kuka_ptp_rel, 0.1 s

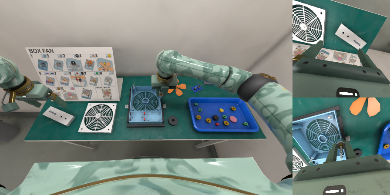R joints 73 26 -77 101 106 -117 110, 460 -88 103, 0 0 -100, 0 -100 0, 26. L joints 45 84 -46 116 112 -100 60, 387 430 142, 0 0 -100, 2 100 0, 110. Torso joints 293. Base. Camera 153 -1 564, 53 -1 -85, -2 -100 0

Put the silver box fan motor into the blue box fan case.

R: PTP_REL {A1 -0.09, A2 -3.80, A3 -0.43, A4 -3.58, A5 -1.14, A6 0.45, A7 0.01}
R: GRIP(16.8)
L: PTP_REL {A1 -0.04, A2 -0.03, A3 -0.03, A4 0.02, A5 -0.08, A6 0.03, A7 0.03}
